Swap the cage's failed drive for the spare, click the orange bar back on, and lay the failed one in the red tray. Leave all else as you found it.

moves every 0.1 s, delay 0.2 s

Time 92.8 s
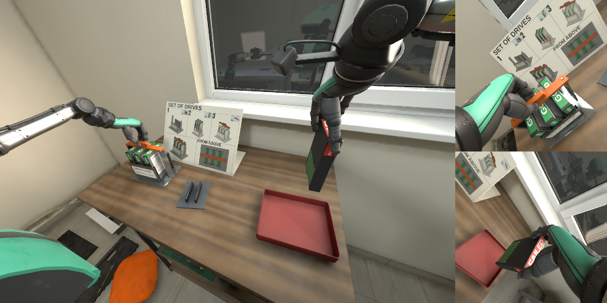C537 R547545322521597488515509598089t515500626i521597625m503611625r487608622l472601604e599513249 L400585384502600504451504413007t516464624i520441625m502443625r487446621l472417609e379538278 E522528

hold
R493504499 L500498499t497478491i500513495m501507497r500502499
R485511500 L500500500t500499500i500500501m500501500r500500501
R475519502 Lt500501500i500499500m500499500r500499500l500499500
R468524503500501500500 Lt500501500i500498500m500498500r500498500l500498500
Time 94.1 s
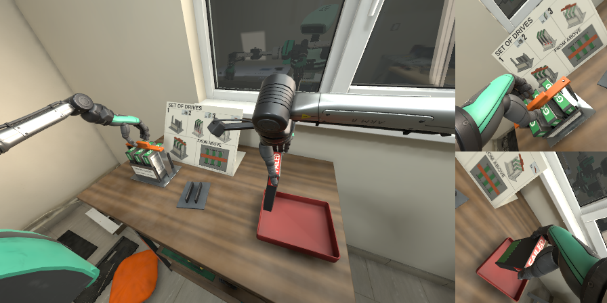C537 R522572325520597488517509598089t514500626i521597625m503611625r487608622l472601604e585520264 L400581384502600503451504413042t515481624i520423625m503426625r487425622l471402606e380538279 E522528

R500508499 L495463476499495501500r500497500
L493470465498492500500l500502501
L492475461498490500500l500502502e488474462
L493478463498491500500
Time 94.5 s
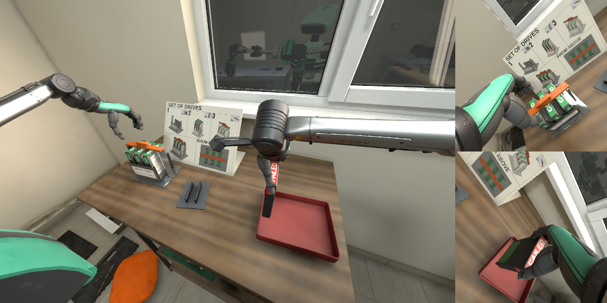C537 R522579325520597488517509598089t514500626i521597625m503611625r487608622l472601604e584524265 L398567377500600503456502410060t515491624i521415625m504415625r488415622l472397603e378533275 E522528

L494483472498493500500l500502502
L496490481498496500500l500504502
L498495491l500505502
R500498500 Ll500504502
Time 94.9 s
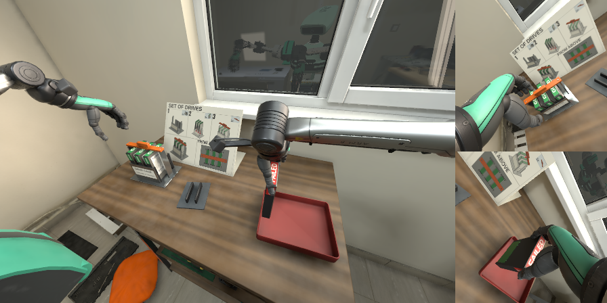C537 R522580325520597488517509598089t514500626i521597625m503611625r487608622l472601604e584524266 L395559364500600501467501406061t515491624i521416625m504415625r487415622l472400605e374524261 E522528

Ll500502501
L500499499l500501501
Ll500503501
Ll500504501
R500497499 L500499500500499500500l500504501
R500497498
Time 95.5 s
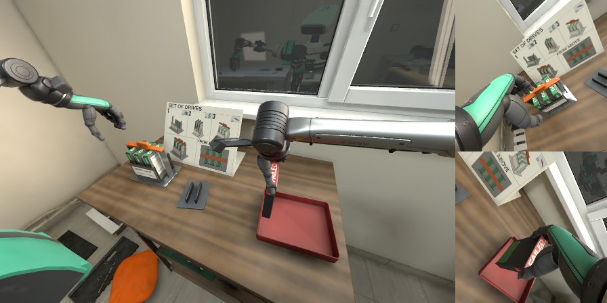C537 R522580325520597488517509598089t514500626i521597625m503611625r487608622l472601604e584524265 L395558363500600500467500405061t515491624i521416625m504415625r487415622l472409608e374523258 E522528

Ll500502500
hold
Ll500501500
R500498500
Ri500509498l500488505
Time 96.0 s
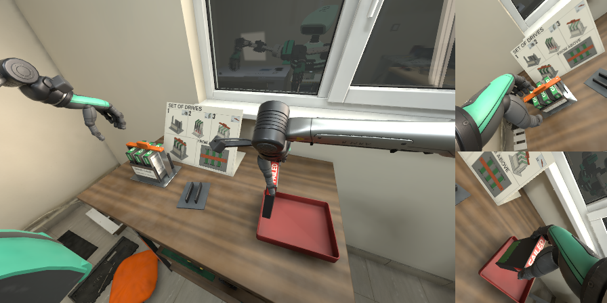C537 R522579325520597488517509598089t514500626i521597625m503611625r487608622l472601604e585524265 L395558363500600500468500405060t515491624i521416625m504415625r487415622l472413609e374523259 E522528

Ri502518495l497484506
Ri503517495l496484506
Ri503517493l498483503
Ri502513493l499483502
Ri501511493l501484501
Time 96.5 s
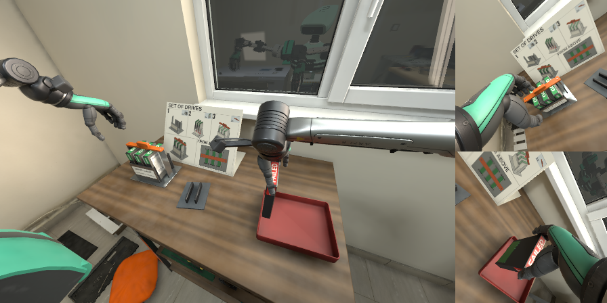C537 R522580325520597488517509598096t514500626i523613620m503611625r487609622l469585610e585524265 L395558363500600500468500405060t515491624i521416625m504415625r487415622l472413609e374523258 E522528

Ri501509493l503485499
Ri501510492l505485498
Ri501511491l505486497
Ri501509492l505486496
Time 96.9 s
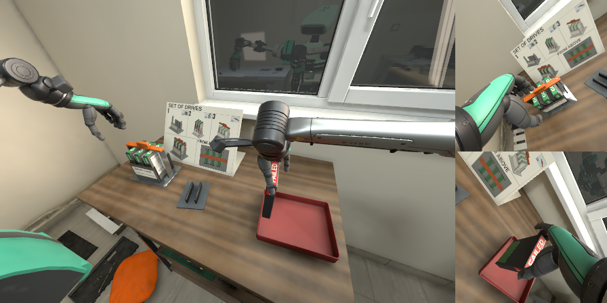C537 R522580325520597488517509598096t514500626i525627612m503611625r487609622l471564611e585524265 L395558363500600500468500405060t515491624i521416625m504415625r487415622l472413609e374523258 E522528

Rl505487495
hold
hold
R499505496500501499500
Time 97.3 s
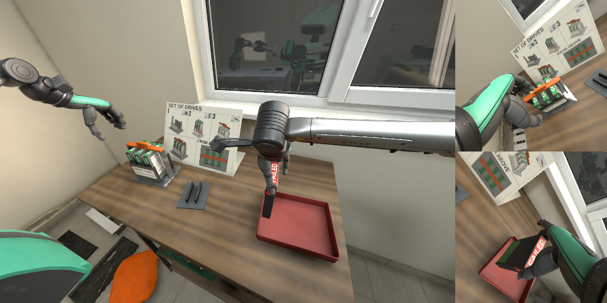C537 R522580325520597488517509598096t514500626i526638603m503611625r487609622l477547606e585524265 L395558363500600500468500405060t515491624i521416625m504415625r487415622l472413609e374523258 E522528

R498512493
R497521494
R499524497500501500500
R499522498
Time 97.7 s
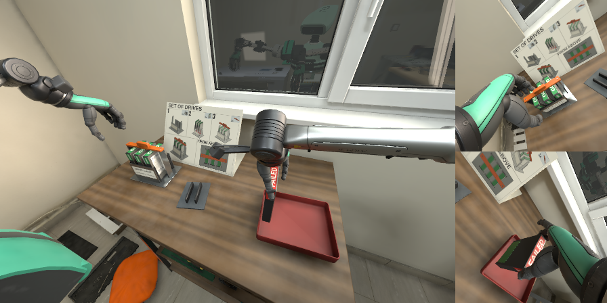C537 R522583323520597488518508598096t514500626i526638602m503611625r487609622l478544605e584525266 L395558363500600500468500405060t515491624i521416625m504415625r487415622l472413609e374523259 E522528

R500515499
R503506499501500503500
R508500497502500506500
R513497495503500509500
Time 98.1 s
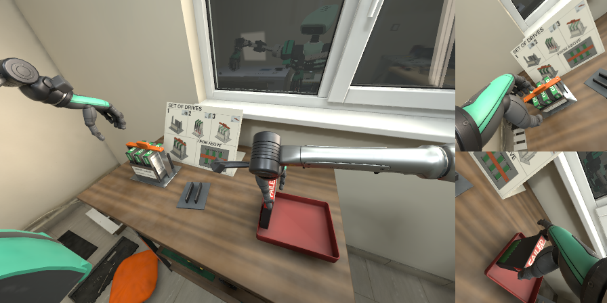C537 R522592323520597487519509598096t514500626i526638602m503611625r487609622l478544605e584529266 L395558363500600500468500405060t515491624i521416625m504415625r487415622l472413609e374523258 E522528

R517496494504500511500
R521497493505500514500
R523499492506500516500
R524501492506499516500
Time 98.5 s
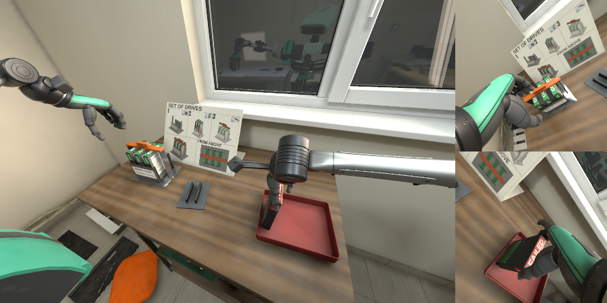C537 R527592321506599492517507598096t514500626i526638602m503611625r487609622l478544605e593531260 L395558363500600500468500405060t515491624i521416625m504415625r487415622l472413609e374523258 E522528

R524503492505499515500
R523505492505500515500
R522506492505500514500
R522509491505499514500
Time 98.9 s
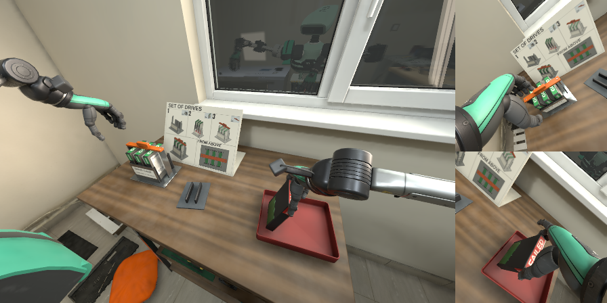C537 R536594318483599500515503599096t514500626i526638602m503611625r487609622l478544605e608537245 L395558363500600500468500405060t515491624i521416625m504415625r487415622l472413609e374523259 E522528

R522513492505499514500
R522516492506499513500
R521518493505499512500
R519519493504499512500
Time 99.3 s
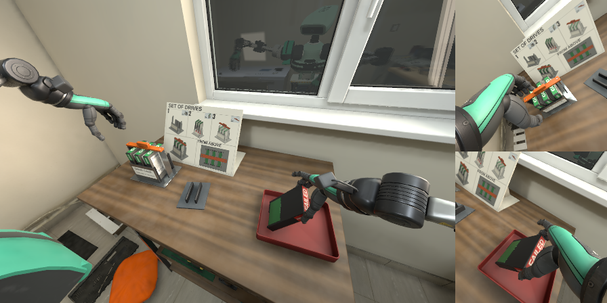C537 R544598316464593507514498599096t513500626i526638602m504611625r487609622l478544605e616542228 L395558363500600500468500405060t515491624i521416625m504415625r487415622l472413609e374523259 E522528

R516521494505499511500
R514523494505499509500
R513524495505499507500
R511522496504499506500
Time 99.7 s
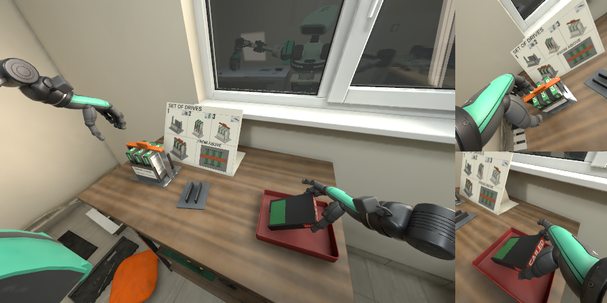C537 R552605313448585514513492599096t513500626i526638602m504612625r487608622l478544605e619546214 L395558363500600500468500405060t515491624i521416625m504415625r487415622l472413609e374523259 E522528

R508520497504499504500
R506517498504499503500
R504515498503500502500
R503513498502500501500
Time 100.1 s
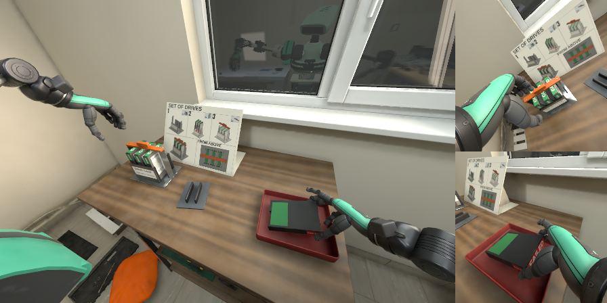C537 R556614312441579518512487598096t513500626i526638602m504612625r486608622l478544605e619549210 L395558363500600500468500405060t515491624i521416625m504415625r487415622l472413609e374523259 E522528

R502511499502500500500
R502508499502500499500l505489492
R502508499501500499500l503488492
Rl502488491 L500500500
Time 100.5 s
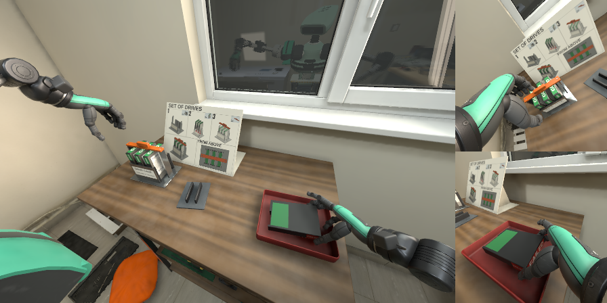C537 R556619312439576520512483598096t514500626i526638602m504612625r486607622l481544604e619552209 L395558363500600500468500405060t515491624i521416625m504415625r487415622l472413609e374523259 E522528

Rl499489490
Rl499490490
Rl500492491
Rl500497495
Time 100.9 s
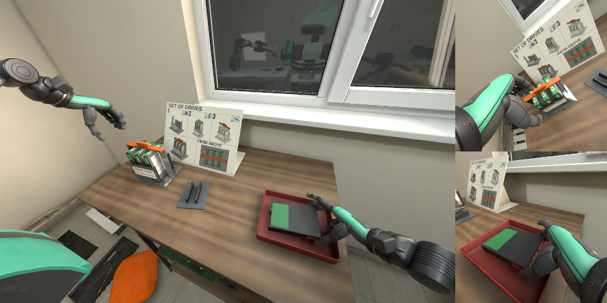C537 R557620311439577520511483598096t514499626i526638602m504612625r486607622l486529592e619553209 L395558363500600500468500405060t515491624i521416625m504415625r487415622l472413609e374523259 E522528

hold
R501501500t496533499m501481502r502487503
Rt498511501m501492502r501495501l499500501
R501500500t500499500m500501500r500501500
Rt500499500i500501498m500501499r500501499l499501502
